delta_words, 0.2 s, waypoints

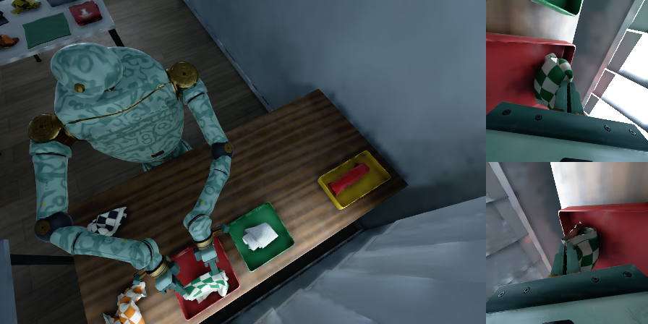R -218 890 -88, 48 68 -56, -34 73 59, 3. L -106 887 -24, 23 67 -71, 35 -73 -58, 3. Base. Camera 1005, 0 91 42, 100 0 0

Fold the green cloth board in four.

R left 5 down 12 away 9 tipaway 3 tipleft 1 close 3 L left 4 down 12 away 8 tipaway 3 tipleft 2 close 3 B500500500
